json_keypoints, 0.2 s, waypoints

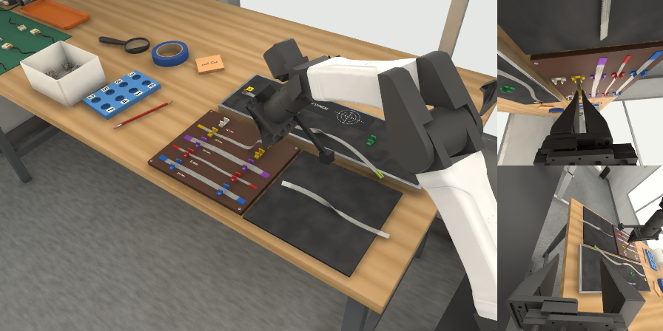R 231 -108 939, 30 80 -52, 87 0 50, 75. L 611 126 865, 64 4 -77, -6 100 0, 6. Camera 165 659 1498, 49 -51 -71, -76 -64 -7
{"right": {"points": [195.2, -204.1, 1001.7, 190.0, -108.4, 915.3, 272.5, -108.4, 962.5]}, "left": {"points": [534.4, 120.8, 957.6, 610.2, 138.6, 865.4, 611.7, 112.5, 865.3]}}

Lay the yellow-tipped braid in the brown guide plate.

{"right": {"points": [195.2, -204.2, 1001.7, 190.0, -108.5, 915.2, 272.5, -108.5, 962.4]}, "left": {"points": [531.5, 120.5, 953.9, 607.3, 138.1, 861.6, 608.8, 112.3, 861.6]}}
